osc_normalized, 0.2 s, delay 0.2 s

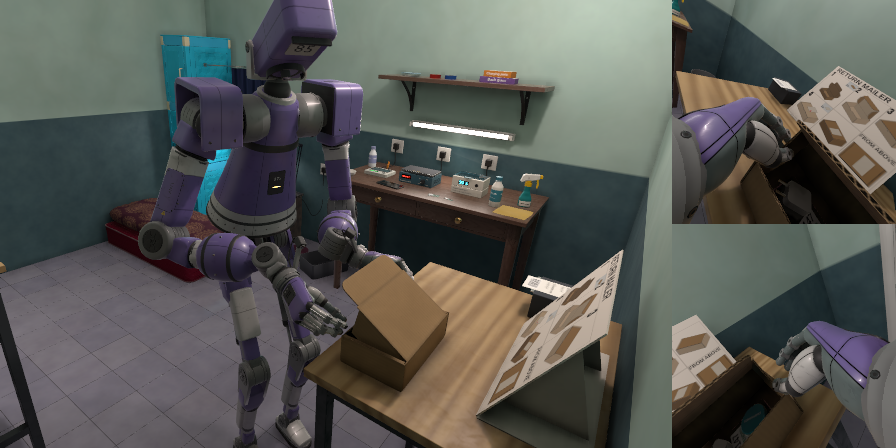R 483 -109 907, 65 60 -47, 71 -70 9, 21, tips 15 29 125, 24 65 125, 6 65 125, -10 40 66. L 456 126 893, 90 -11 -43, -12 -99 0, 0, tips 16 -39 124, 24 -55 125, 7 -53 125, -10 -43 56. Base. Camera 1042 -592 1429, -72 59 -38, 62 78 5

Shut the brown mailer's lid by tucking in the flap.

[0.005, -0.032, 0.130, -0.212, -0.103, 0.262, 0.53, 0.000, 0.000, 0.000, 0.000, 0.000, 0.000, 0.000, 0.007, 0.000, 0.000, 0.000, 0.000, 0.000, 0.000, 0.000, 0.000, 0.000, 0.000, 1.00, 0.000, 0.000, 0.000, 0.000, 0.000, 0.000, 0.000, 0.000, 0.000, 0.000, 0.000, 0.000, 0.000, 0.000, 0.000]
